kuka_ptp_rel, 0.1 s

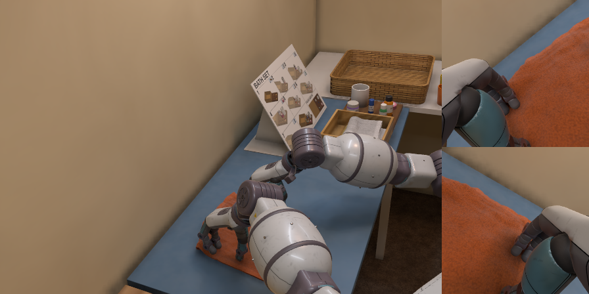R joints 43 16 -28 103 1 -86 40, 732 -113 822, 1 0 -100, 98 -19 1, 52, tips 21 22 153, 30 94 155, 6 94 154. L joints 65 35 -60 96 29 -66 45, 772 95 823, 2 0 -100, -98 18 -2, 52, tips 21 -22 154, 30 -95 155, 6 -95 155. Torso joints 500. Camera 343 943 1693, 38 -77 -50, -91 -40 -8

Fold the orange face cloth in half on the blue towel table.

R: GRIP(51.7)
L: GRIP(51.2)
L: SET_index({index_x -0.1, index_y 1.1, index_z 0.0})
L: SET_middle({middle_x 1.0, middle_y 0.8, middle_z 0.0})
